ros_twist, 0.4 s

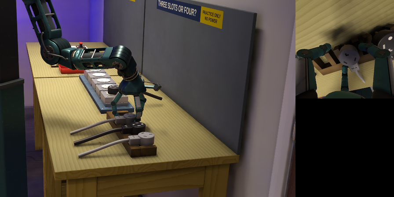R 169 -406 48, 0 0 -100, -99 16 0, 82, tips 0 -49 152, 43 25 152, -43 25 152. Base. Camera -1113 -1110 568, 86 43 -29, 46 -89 5

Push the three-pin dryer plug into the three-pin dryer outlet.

twist: {linear: {x: 0.000, y: 0.000, z: 0.000}, angular: {x: 0.00, y: 0.00, z: 0.00}}
gripper: {position: 0.072}
thumb: {thumb_x: 0.000, thumb_y: 0.012, thumb_z: 0.000}
index: {index_x: -0.009, index_y: -0.007, index_z: 0.000}
middle: {middle_x: 0.009, middle_y: -0.006, middle_z: 0.000}
cmd_vel: {linear: {x: 0.000, y: 0.000}, angular: {z: 0.000}}
